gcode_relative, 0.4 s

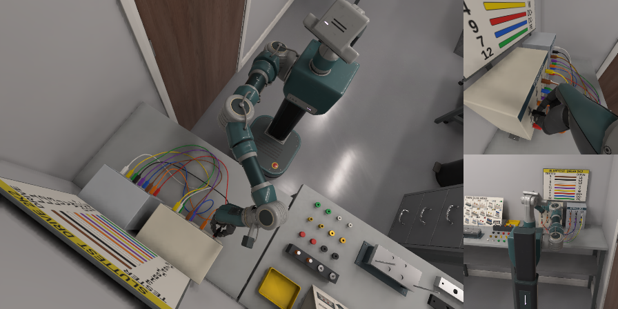R 710 13 179, 56 5 -82, -3 -100 -7, 0, tips 16 38 123, 16 58 125, 7 45 63, -10 43 56, -22 42 51. Base. Camera 704 -1 1003, -28 -11 -95, -55 84 6

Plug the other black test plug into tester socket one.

G91 G1 X8.5 Y-0.1 Z0.5
M100 (index) 0.4 -1.0 -0.6
M100 (base) -0.4 -0.1 0.0
